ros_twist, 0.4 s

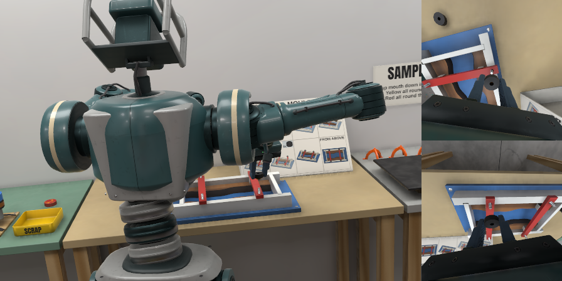R 369 -233 1035, 37 17 -92, -42 91 0, 30. L 541 -17 1035, -1 0 -100, 96 -27 -1, 31. Base. Camera -1078 -331 1550, 95 16 -26, 14 -99 -9

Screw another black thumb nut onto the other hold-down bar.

right_twist: {linear: {x: 0.000, y: 0.000, z: -0.014}, angular: {x: 0.00, y: 0.00, z: 0.00}}
right_gripper: {position: 0.000}
left_twist: {linear: {x: 0.000, y: 0.000, z: -0.016}, angular: {x: 0.00, y: 0.00, z: 0.00}}
left_gripper: {position: 0.000}
cmd_vel: {linear: {x: 0.000, y: 0.000}, angular: {z: 0.000}}
